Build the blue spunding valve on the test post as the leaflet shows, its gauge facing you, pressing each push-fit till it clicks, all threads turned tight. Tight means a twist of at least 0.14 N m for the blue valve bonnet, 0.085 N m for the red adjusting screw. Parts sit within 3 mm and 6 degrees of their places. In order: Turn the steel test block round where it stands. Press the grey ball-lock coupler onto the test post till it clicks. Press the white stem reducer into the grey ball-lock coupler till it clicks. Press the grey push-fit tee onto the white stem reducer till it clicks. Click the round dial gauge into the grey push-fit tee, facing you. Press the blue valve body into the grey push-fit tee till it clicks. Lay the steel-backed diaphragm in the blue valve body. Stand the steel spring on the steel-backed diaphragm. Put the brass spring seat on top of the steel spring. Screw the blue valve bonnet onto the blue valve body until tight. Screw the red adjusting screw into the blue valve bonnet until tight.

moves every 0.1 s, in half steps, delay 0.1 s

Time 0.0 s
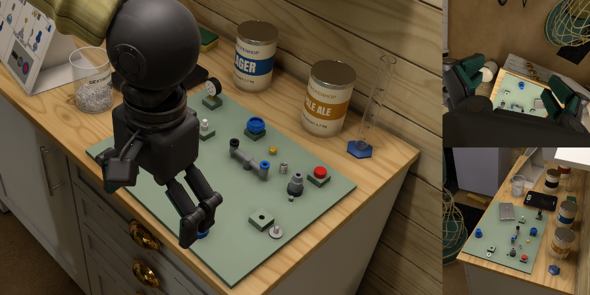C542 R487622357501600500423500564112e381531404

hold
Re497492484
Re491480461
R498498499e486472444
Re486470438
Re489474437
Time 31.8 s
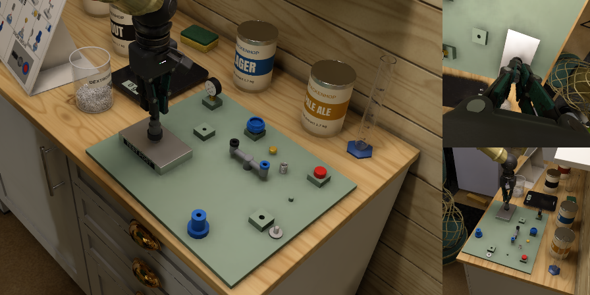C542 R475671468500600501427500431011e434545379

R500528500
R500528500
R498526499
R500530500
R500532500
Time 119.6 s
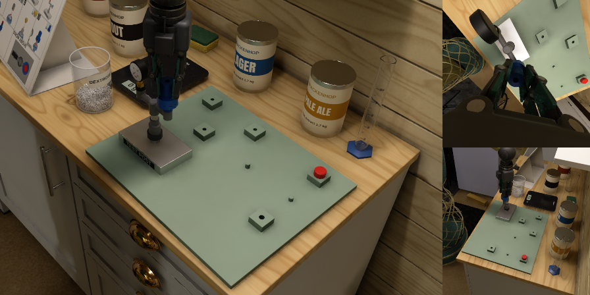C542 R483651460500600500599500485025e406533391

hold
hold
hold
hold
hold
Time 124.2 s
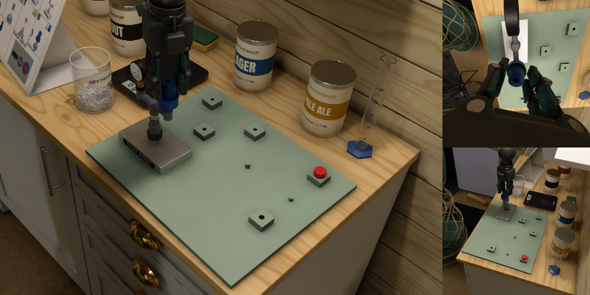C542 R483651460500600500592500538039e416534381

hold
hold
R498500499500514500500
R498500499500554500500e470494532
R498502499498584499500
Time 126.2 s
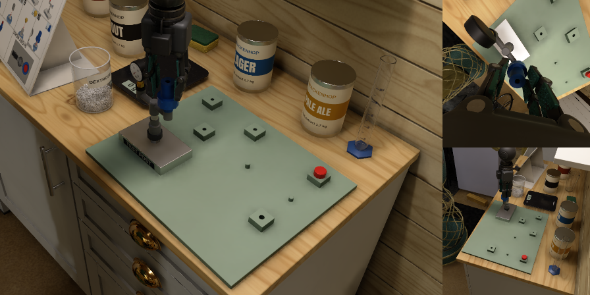C542 R482652461500600499600500493039e407533390

R501496498501408503500
R501498498502412501500
R499498502500430500500e543510456
R497498503500452500500
R497500501500476500500
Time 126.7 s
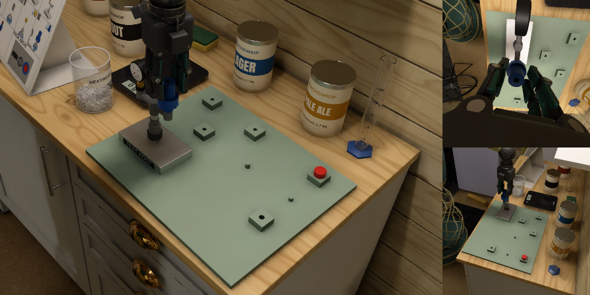C542 R482651461500600499581500559039e420535376

R501500498500494500479
hold
hold
hold
R497500501500512500500
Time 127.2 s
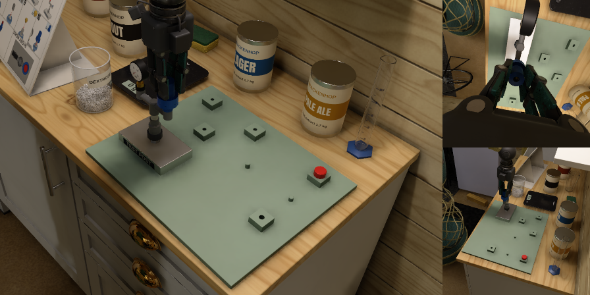C542 R483651460500600499579500561025e421535376

R497502501500546500500
R497502501500578500500e454490547
R497504503500594500500
R499504504500592500500e445494559
R501504503501578498504
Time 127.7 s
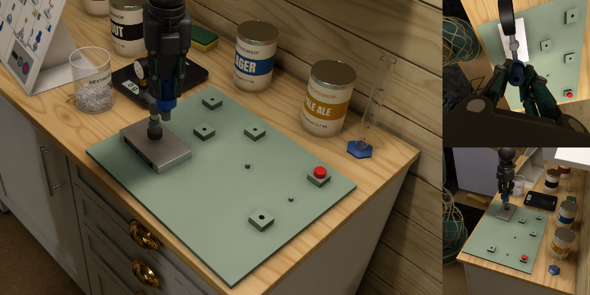C542 R482651461499600501600501504025e410533386

R503504499496554499500
R501502496496530501500
R501504498497514501500
R501504498
hold
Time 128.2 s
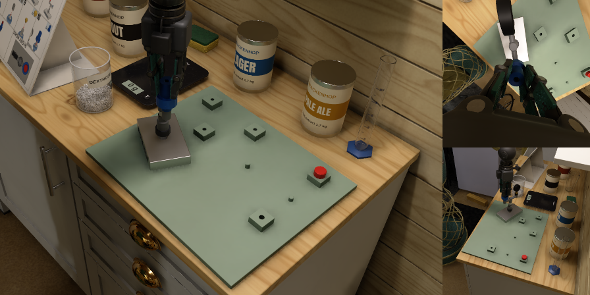C542 R482651461500600500598500480025e405533391

hold
R500504500498504499518
hold
hold
hold
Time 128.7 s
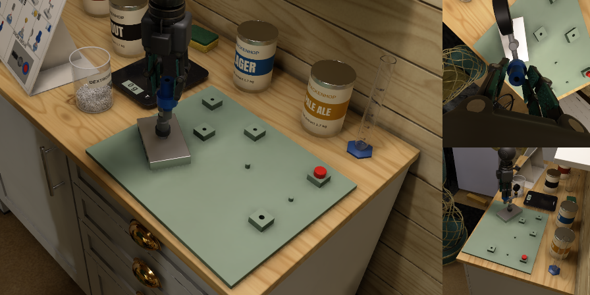C542 R482652461500600500598500480043e405533392

hold
hold
hold
hold
hold
R498490499
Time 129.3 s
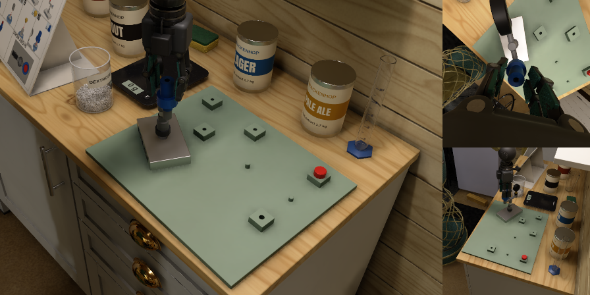C542 R483652460500600500598500479043e405533392

R498482499
R500470500e496492486
R503462499500498500500
R518452498500480500500
R537450496500458500500
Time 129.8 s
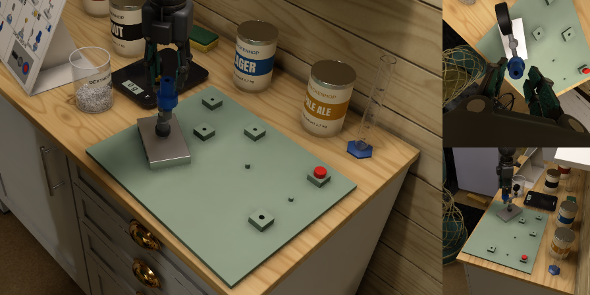C542 R483645460500600500598500481043e404531390

R560472492500434500500
R576504489500416500500e600534444
R582528489500408500500
R582536489502406501500
R580540490502406501500
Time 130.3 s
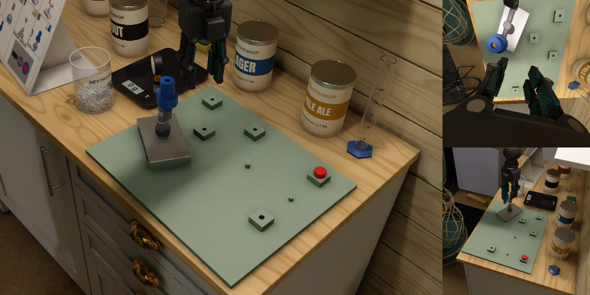C542 R503644457500600500583500556043e429540375

R578544490500406500500e601566462
R578550490501408498500e596570464
R582552489503408499500e587574470
R581552488503406499500e579578475
R578550490501408498500e573580479
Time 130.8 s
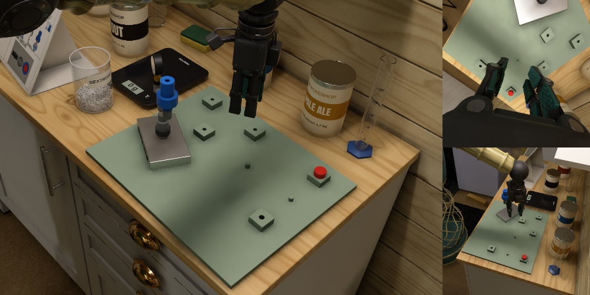C542 R525658454500600500510500599043e454560367

R577550491501408498500
R580552490501408498500
R580552490503406499500
R578550490503408499500
R575550491501410498500e545582503
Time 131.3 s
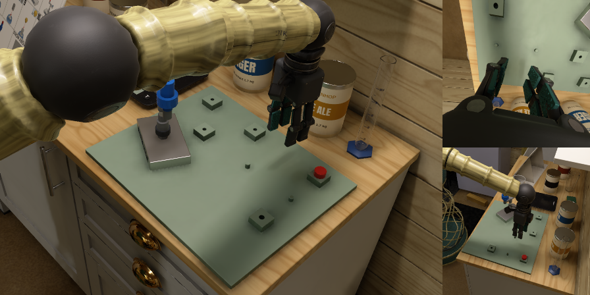C542 R547672451500600500431500573043e469582365

R574548490501412498500
R567550492501420498500
R555550494501432498500
R534542499501456498500
R514532503501480498500
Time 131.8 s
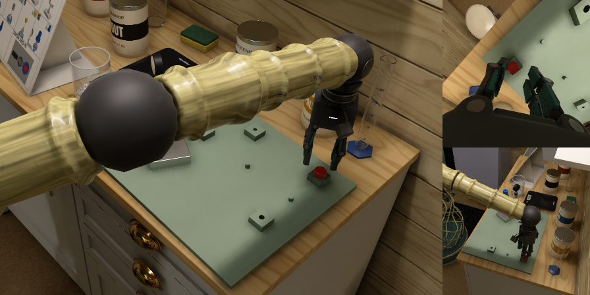C542 R564685449500600500401500516043e478600369

R501516504
R497502503
hold
hold
hold
R497510501
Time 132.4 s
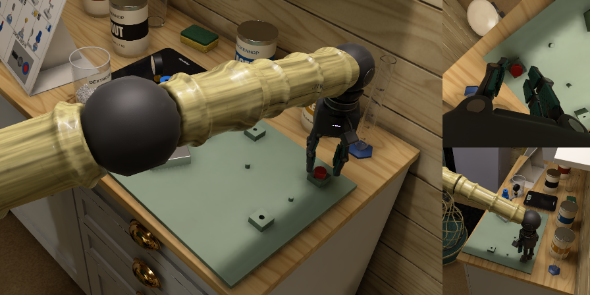C542 R564687449500600500401500513043e478601370

R496522501
R497526501
R499520502
R497510501
hold
